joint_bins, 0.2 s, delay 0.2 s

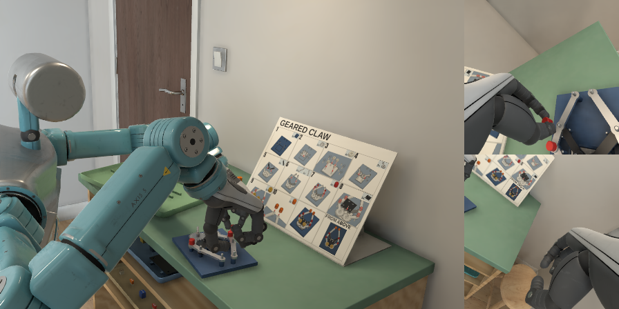R joints 139 83 -81 114 94 -90 23, 490 -392 208, 0 0 -100, 99 15 0, 8, tips 18 30 107, 18 63 108, 6 43 74. L joints 108 13 -76 89 69 -73 34, 603 -51 77, -1 1 -100, -74 67 1, 1, tips 16 -36 124, 16 -58 125, 7 -45 63. Torso joints 110. Base. Camera 272 -1008 574, 30 90 -30, 95 -30 5

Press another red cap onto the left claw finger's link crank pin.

128 128 128 128 128 128 128 21 128 128 128 128 128 128 128 128 128 128 128 128 128 128 128 128 0 128 128 128 128 128 128 128 128 128 128 128 128 128
